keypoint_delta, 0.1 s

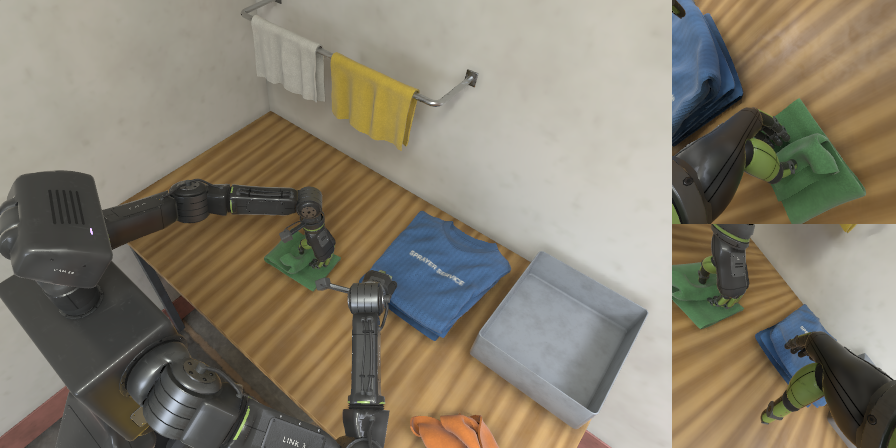R 81 984 582, 0 100 3, 34 -3 94, 96, tips 15 -12 123, 21 106 124, 4 106 125, -13 107 122, -27 102 103. L -83 1075 783, -40 87 29, -70 -50 51, 30, tips 15 -24 125, 21 -69 125, 4 -70 125, -12 -69 121, -27 -71 109. Base. Camera 1924, 0 76 65, 100 0 0

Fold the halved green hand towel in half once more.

R500500500502500504499500496t500500499i500500500m500499501r500500500l500502499 L504494496498500502510506493t500506500i500495500m500495500r500494500l500494500 B500500500
